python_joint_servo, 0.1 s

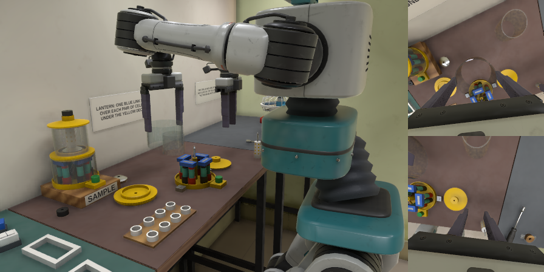R joints 115 60 -114 124 -81 82 -119, 371 -249 138, -1 0 -100, -1 -100 0, 47. L joints 100 3 -96 69 -79 89 -129, 502 -28 163, 1 0 -100, -26 -97 0, 117. Torso joints 307. Base. Camera -83 740 367, 48 -84 -25, -87 -49 -2
right.servo_j([2.002, 1.039, -1.982, 2.159, -1.406, 1.428, -2.072])
right.gripper.move(0.047)
left.servo_j([1.746, 0.050, -1.670, 1.205, -1.387, 1.545, -2.260])
left.gripper.move(0.117)
torso.move(0.307)
base.move(0.000, 0.000, 0.000)

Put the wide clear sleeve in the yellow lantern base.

right.servo_j([2.002, 1.039, -1.982, 2.160, -1.407, 1.429, -2.071])
left.servo_j([1.805, 0.137, -1.628, 1.427, -1.341, 1.582, -2.119])
left.gripper.move(0.110)
